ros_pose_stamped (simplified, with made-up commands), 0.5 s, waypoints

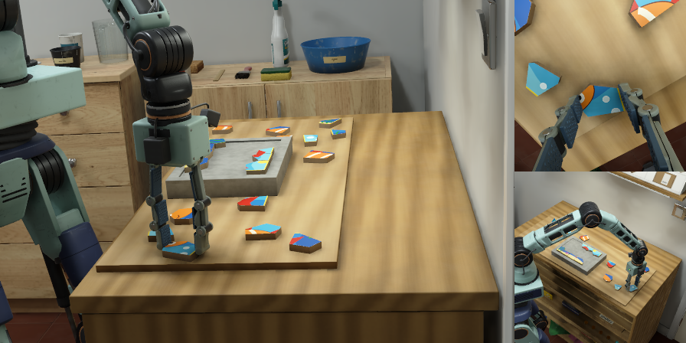R 607 -107 40, 0 0 -100, 98 21 0, 54. Base. Camera 1460 -954 491, -61 74 -29, 78 62 -7
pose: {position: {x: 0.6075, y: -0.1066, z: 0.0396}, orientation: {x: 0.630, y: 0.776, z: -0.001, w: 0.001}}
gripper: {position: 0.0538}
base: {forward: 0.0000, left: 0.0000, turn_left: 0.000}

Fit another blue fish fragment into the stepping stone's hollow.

pose: {position: {x: 0.6017, y: -0.0938, z: 0.0782}, orientation: {x: 0.609, y: 0.793, z: -0.001, w: 0.001}}
gripper: {position: 0.0441}
